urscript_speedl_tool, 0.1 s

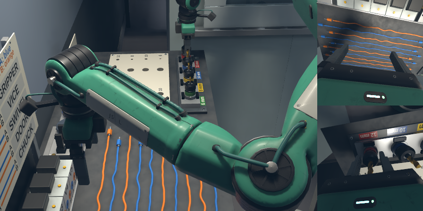R 93 737 1391, 0 100 0, 2 0 -100, 47. L -157 559 596, 0 100 0, 1 0 100, 110. Base. Camera 1676, -1 59 81, 100 2 0

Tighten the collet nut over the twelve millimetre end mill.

speedl(in_tool([0.002, 0.004, 0.000, 0.00, 0.00, 0.00]), a=5) # right
rq_move(145) # right
speedl(in_tool([0.000, 0.000, 0.000, 0.00, 0.00, 0.00]), a=5) # left
rq_move(0) # left
set_base([0.000, 0.000, 0.00])
